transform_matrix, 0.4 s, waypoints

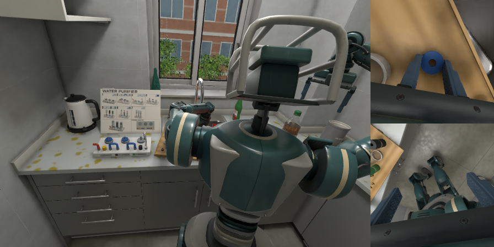R 281 -249 459, 0 0 -100, -48 -88 0, 110. L 640 233 30, 17 26 -95, 83 -55 0, 35. Base. Camera -428 116 686, 85 17 -50, 24 -97 7
right matrix: 0.878 -0.479 0.004 0.281 -0.479 -0.878 0.003 -0.249 0.002 -0.004 -1.000 0.459; gripper: 0.110
left matrix: 0.525 0.833 0.174 0.640 0.793 -0.553 0.255 0.233 0.309 0.004 -0.951 0.030; gripper: 0.035
base: 0.000 0.000 0.000

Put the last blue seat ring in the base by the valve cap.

left matrix: 0.525 0.833 0.175 0.615 0.793 -0.553 0.255 0.216 0.309 0.005 -0.951 0.173; gripper: 0.024
